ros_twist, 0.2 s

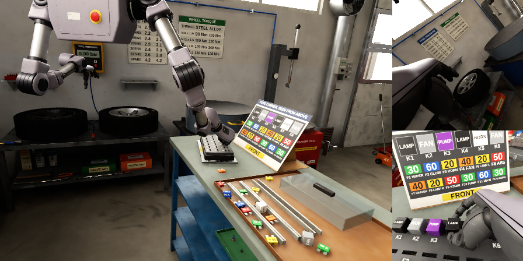R 251 -550 76, 61 10 -79, 5 -99 -9, 14, tips 16 27 124, 22 67 126, 5 45 62, -12 43 56, -28 40 51. L 408 288 310, 47 8 -88, -88 10 -46, 96, tips 15 12 123, 26 -105 124, 5 -106 125, -16 -106 122, -40 -102 103. Base. Camera -1007 -580 508, 95 14 -29, 16 -98 5

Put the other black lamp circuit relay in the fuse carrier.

right_twist: {linear: {x: 0.000, y: 0.000, z: 0.000}, angular: {x: 0.00, y: 0.00, z: 0.00}}
right_gripper: {position: 0.014}
right_thumb: {thumb_x: 0.001, thumb_y: -0.008, thumb_z: 0.001}
right_index: {index_x: 0.001, index_y: 0.008, index_z: -0.003}
right_middle: {middle_x: 0.000, middle_y: 0.000, middle_z: 0.000}
right_ring: {ring_x: 0.000, ring_y: 0.000, ring_z: 0.000}
right_little: {little_x: 0.000, little_y: 0.000, little_z: 0.000}
left_twist: {linear: {x: 0.000, y: 0.000, z: 0.000}, angular: {x: 0.00, y: 0.00, z: 0.00}}
left_gripper: {position: 0.096}
left_thumb: {thumb_x: 0.000, thumb_y: 0.000, thumb_z: 0.000}
left_index: {index_x: 0.000, index_y: 0.000, index_z: 0.000}
left_middle: {middle_x: 0.000, middle_y: 0.000, middle_z: 0.000}
left_ring: {ring_x: 0.000, ring_y: 0.000, ring_z: 0.000}
left_little: {little_x: 0.000, little_y: 0.000, little_z: 0.000}
cmd_vel: {linear: {x: 0.000, y: 0.000}, angular: {z: 0.00}}
